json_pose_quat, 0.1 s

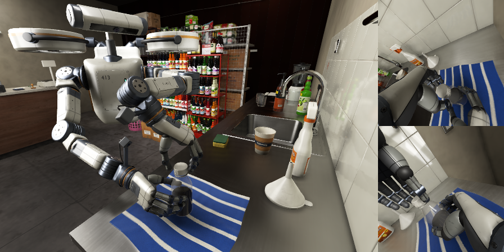R 543 211 70, -2 95 -30, 100 2 0, 51, tips 15 15 124, 21 80 125, 4 81 125, -12 78 122, -27 77 109. L 545 216 154, -1 1 -100, -27 -96 -1, 44, tips 15 -17 124, 21 -76 125, 4 -76 125, -12 -77 122, -28 -78 109. Camera 922 162 415, -91 19 -36, 21 98 -2
{"right": {"position": [0.543, 0.211, 0.070], "rotation": [0.422, -0.563, -0.576, -0.416], "gripper": 0.051, "thumb": [0.015, 0.015, 0.124], "index": [0.021, 0.080, 0.125], "middle": [0.004, 0.081, 0.125], "ring": [-0.012, 0.078, 0.122], "little": [-0.027, 0.077, 0.109]}, "left": {"position": [0.545, 0.216, 0.154], "rotation": [0.005, -0.990, 0.139, 0.004], "gripper": 0.044, "thumb": [0.015, -0.017, 0.124], "index": [0.021, -0.076, 0.125], "middle": [0.004, -0.076, 0.125], "ring": [-0.012, -0.077, 0.122], "little": [-0.028, -0.078, 0.109]}}

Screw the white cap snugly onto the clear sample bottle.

{"right": {"gripper": 0.036, "thumb": [0.017, 0.046, 0.116], "index": [0.020, 0.063, 0.122], "middle": [0.005, 0.071, 0.123], "ring": [-0.011, 0.072, 0.121]}, "left": {"position": [0.544, 0.216, 0.154], "rotation": [0.004, -0.990, 0.140, 0.003], "gripper": 0.035, "thumb": [0.015, -0.021, 0.124], "index": [0.021, -0.072, 0.125], "middle": [0.004, -0.072, 0.125], "ring": [-0.012, -0.073, 0.122], "little": [-0.028, -0.073, 0.109]}}
